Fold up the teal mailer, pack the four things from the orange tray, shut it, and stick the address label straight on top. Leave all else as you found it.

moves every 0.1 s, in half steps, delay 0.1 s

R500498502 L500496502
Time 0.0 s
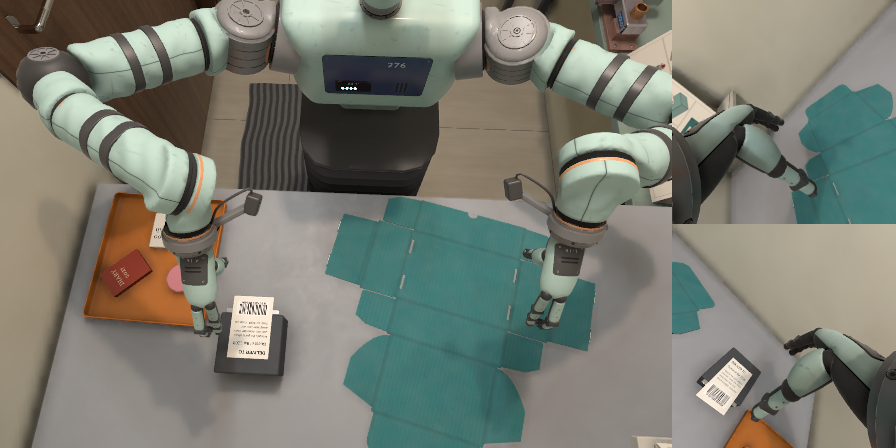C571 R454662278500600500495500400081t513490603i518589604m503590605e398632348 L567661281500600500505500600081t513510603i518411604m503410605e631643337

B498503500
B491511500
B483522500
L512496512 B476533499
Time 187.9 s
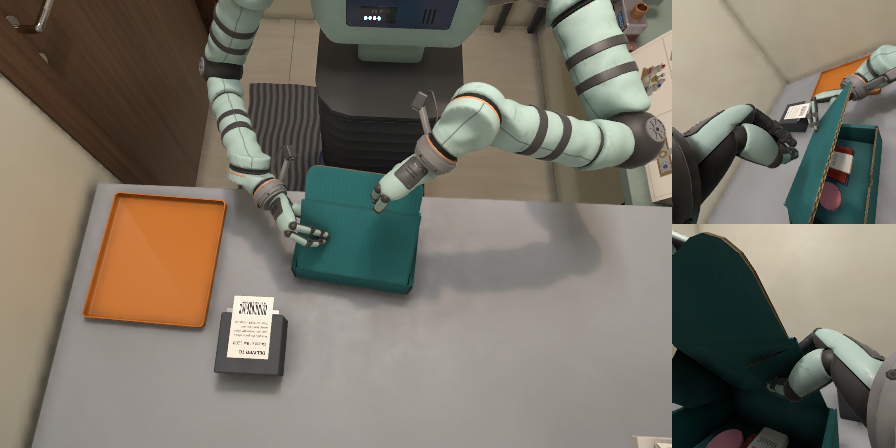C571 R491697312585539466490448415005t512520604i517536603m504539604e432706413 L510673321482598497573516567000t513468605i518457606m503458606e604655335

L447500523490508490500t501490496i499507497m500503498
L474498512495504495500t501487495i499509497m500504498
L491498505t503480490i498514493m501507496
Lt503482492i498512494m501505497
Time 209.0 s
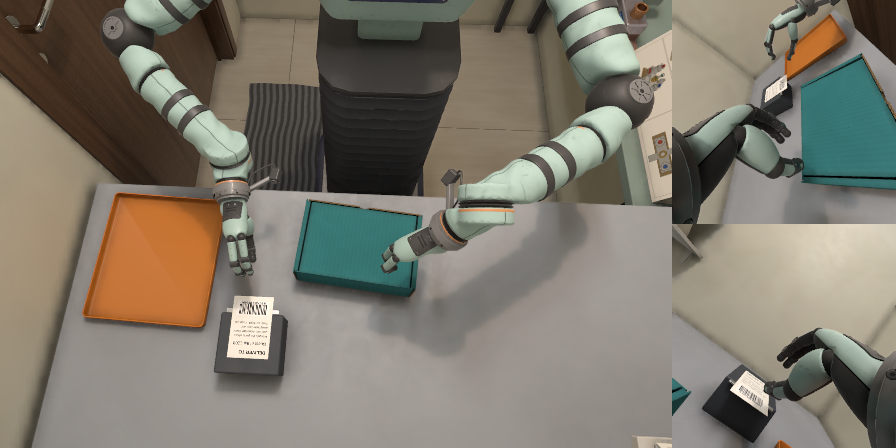C571 R458694302518569429497429430032t513517605i518562605m503561605e402664400 L527692304500600499591501541034t512484604i518437605m504438605e607652354

R500510476
hold
hold
hold
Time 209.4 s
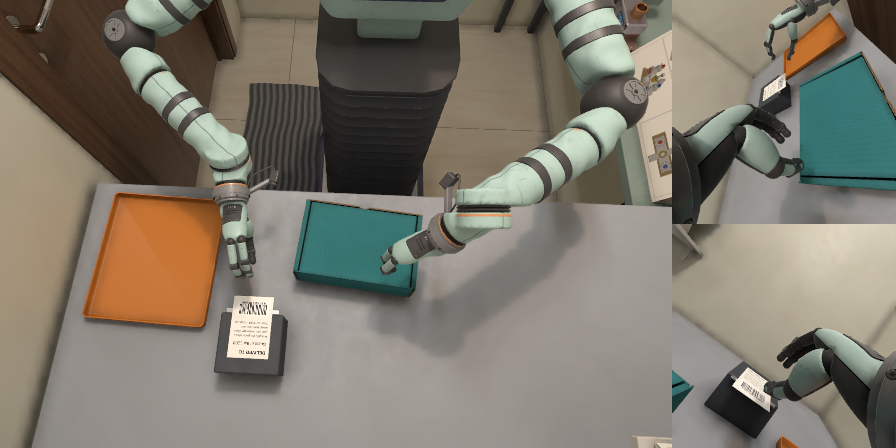C571 R457697297518570431497430429032t513517605i518562605m503561605e402664399 L526695299500600501591500541034t512484604i518437605m504438605e607652353

hold
hold
hold
hold
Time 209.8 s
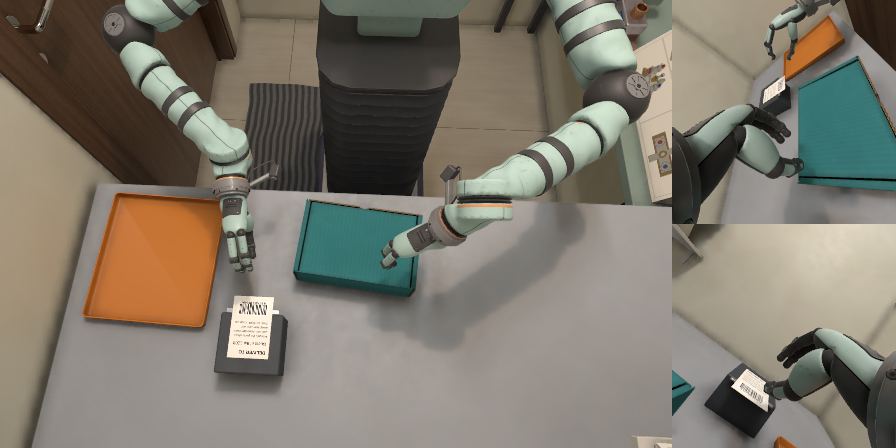C571 R457695300518569430497429429032t513517605i518562605m503561605e402664399 L526694302500600500591500541034t512484604i518437605m504438605e607652353

hold
hold
hold
hold
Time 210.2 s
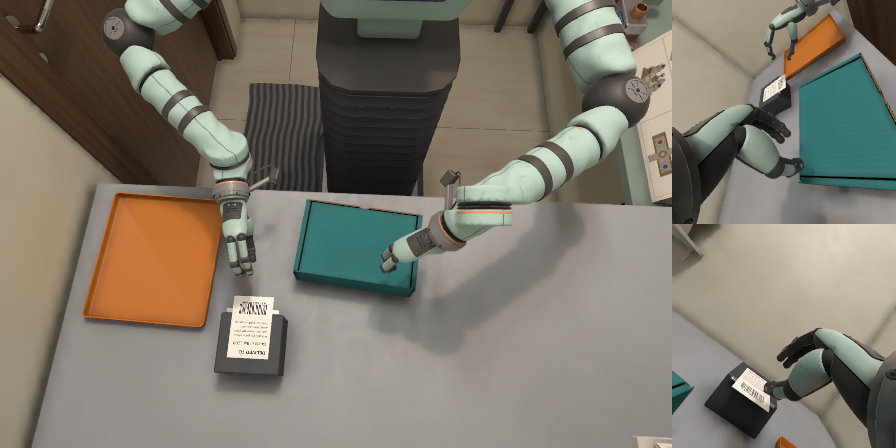C571 R457696299518569430497430429032t513517605i518562605m503561605e402664399 L526694301500600500591500541034t512484604i518437605m504438605e607652353

hold
R502528490490500500500t500501500
R501558480482500501500i500499500
R500568478480502501500
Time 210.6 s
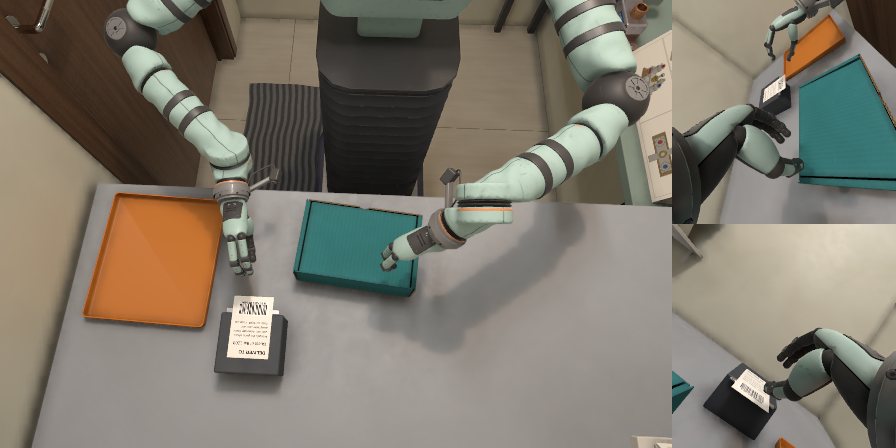C571 R458698298518567428497427431032t513517605i518562605m503561605e403667400 L526694301500600500591500541034t512484604i518437605m504438605e607652353

R499564480480502501500
R500548474486500500500
R500528467494500501500
R500512467
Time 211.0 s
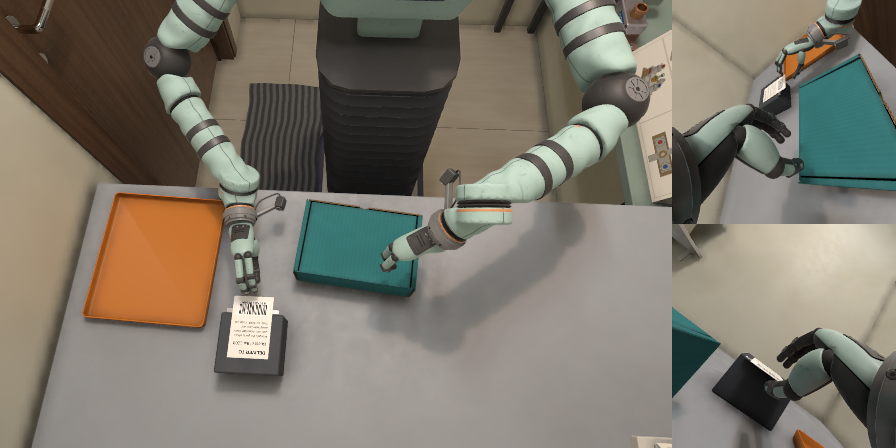C571 R457712291517557419497419442031t513518605i518561605m503561605e415685399 L526694301500600500591500541034t512484604i518437605m504438605e607652353

R500502474
R500496486
hold
hold
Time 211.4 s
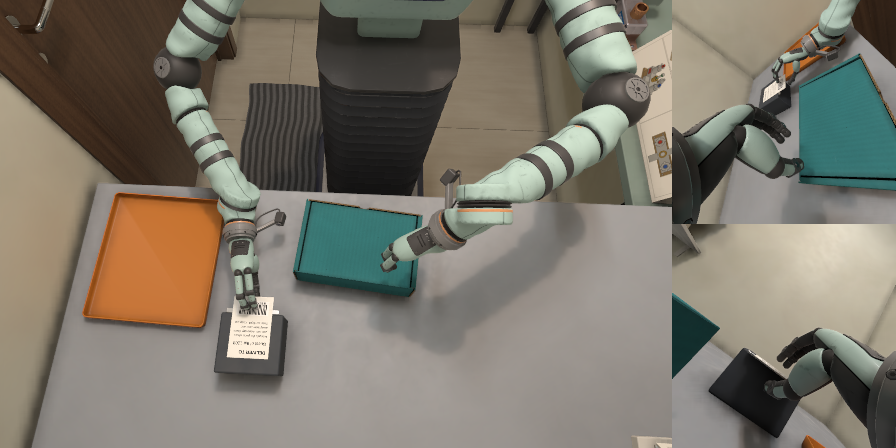C571 R457714286517556419498418442031t513518605i518561605m503561605e417685396 L526694301500600500591500541034t512484604i518437605m504438605e607652353

hold
hold
Rt500505500i500496500m500495500
hold
